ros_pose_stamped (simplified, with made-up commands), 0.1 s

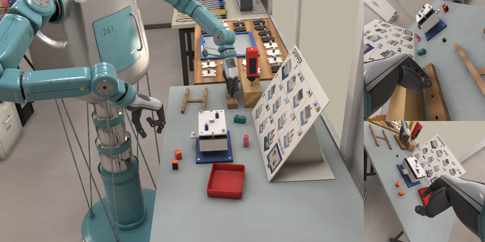R 410 -248 992, 0 0 -100, 57 82 0, 17, tips 15 24 124, 15 69 125, 7 44 74. L 384 316 841, 0 1 -100, -70 71 0, 0, tips 15 -35 124, 16 -56 126, 6 -44 71. Base. Camera 1039 -1012 1599, -49 71 -51, 85 52 -9
right_pose: {position: {x: 0.4103, y: -0.2476, z: 0.9923}, orientation: {x: 0.300, y: 0.954, z: 0.002, w: 0.002}}
right_gripper: {position: 0.0173}
right_thumb: {thumb_x: 0.0152, thumb_y: 0.0241, thumb_z: 0.1240}
right_index: {index_x: 0.0150, index_y: 0.0693, index_z: 0.1253}
right_middle: {middle_x: 0.0066, middle_y: 0.0436, middle_z: 0.0739}
left_pose: {position: {x: 0.3844, y: 0.3156, z: 0.8413}, orientation: {x: -0.380, y: 0.925, z: 0.002, w: 0.003}}
left_gripper: {position: 0.0000}
left_thumb: {thumb_x: 0.0153, thumb_y: -0.0352, thumb_z: 0.1242}
left_index: {index_x: 0.0160, index_y: -0.0565, index_z: 0.1258}
left_middle: {middle_x: 0.0063, middle_y: -0.0437, middle_z: 0.0714}
base: {forward: 0.0000, left: 0.0000, turn_left: 0.000}

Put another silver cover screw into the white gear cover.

right_pose: {position: {x: 0.4103, y: -0.2475, z: 0.9923}, orientation: {x: 0.300, y: 0.954, z: 0.002, w: 0.002}}
right_gripper: {position: 0.0176}
right_thumb: {thumb_x: 0.0153, thumb_y: 0.0239, thumb_z: 0.1240}
right_index: {index_x: 0.0152, index_y: 0.0694, index_z: 0.1253}
right_middle: {middle_x: 0.0065, middle_y: 0.0436, middle_z: 0.0740}
left_pose: {position: {x: 0.3844, y: 0.3156, z: 0.8503}, orientation: {x: -0.380, y: 0.925, z: 0.002, w: 0.002}}
left_thumb: {thumb_x: 0.0153, thumb_y: -0.0373, thumb_z: 0.1243}
left_index: {index_x: 0.0163, index_y: -0.0541, index_z: 0.1251}
left_middle: {middle_x: 0.0063, middle_y: -0.0436, middle_z: 0.0712}
base: {forward: 0.0001, left: -0.0002, turn_left: 0.000}
